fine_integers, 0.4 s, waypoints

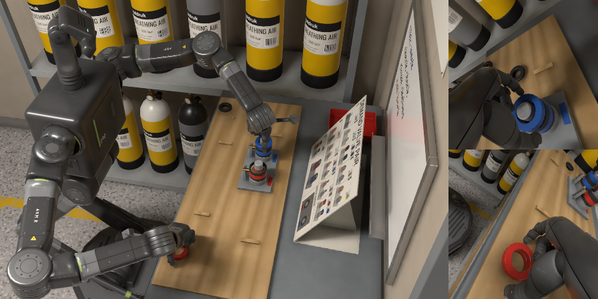R 362 -255 854, 0 0 -100, 5 100 0, 49, tips 15 3 125, 15 91 125, 6 43 74, -10 40 66, -21 39 60. L 546 178 922, 0 0 -100, 22 -97 0, 43, tips 15 -7 124, 16 -87 125, 6 -43 74, -10 -41 66, -21 -39 60. Base. Camera 735 -979 2049, -19 68 -70, 97 23 -5
36202,-25478,85406,-799,-31391,-27,4942,1453,274,12463,1508,9098,12511,602,4334,7406,-971,3995,6571,-2128,3907,5951,54621,17760,92189,31218,3515,15,4311,1536,-683,12427,1553,-8675,12542,644,-4313,7436,-988,-4069,6563,-2093,-3888,5952,0,0,0

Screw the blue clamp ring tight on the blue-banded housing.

36211,-25443,85407,-798,-31390,-30,4955,1460,227,12462,1510,9088,12596,603,4334,7417,-970,3986,6571,-2072,3892,5950,54628,17746,92210,28542,13181,2,4296,1532,-694,12429,1552,-8657,12543,645,-4315,7446,-991,-4041,6490,-2063,-3892,5968,-6,-6,-2
